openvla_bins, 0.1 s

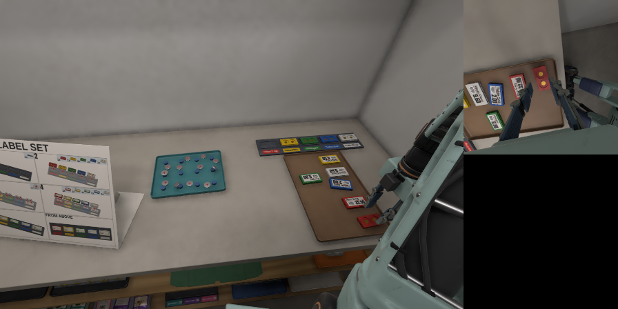R 429 165 648, 0 71 71, 20 69 -69, 43. Base. Camera 638, 0 -71 -70

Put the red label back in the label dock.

128 130 130 128 128 128 79 128 128 128
